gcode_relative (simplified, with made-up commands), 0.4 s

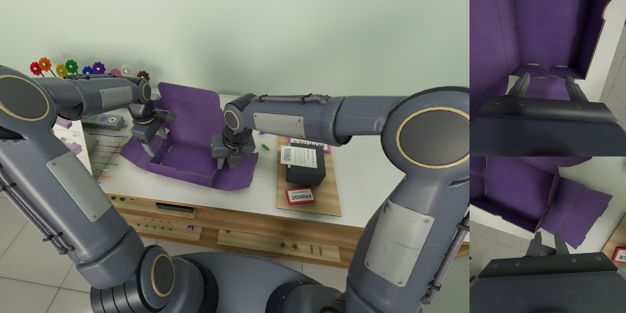R 400 103 876, 4 22 -97, 36 -91 -19, 26. L 470 362 834, 1 1 -100, -99 12 -1, 73. Base. Camera 45 14 1404, 59 10 -80, 17 -98 0

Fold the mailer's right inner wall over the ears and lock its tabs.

T1 G91 G1 X24.2 Y-83.0 Z-3.4 A-3.4 B4.0 C-19.3 S22.7
T2 G91 G1 X-0.1 Y-0.4 Z0.3 A0.0 B0.0 C0.0 S73.4
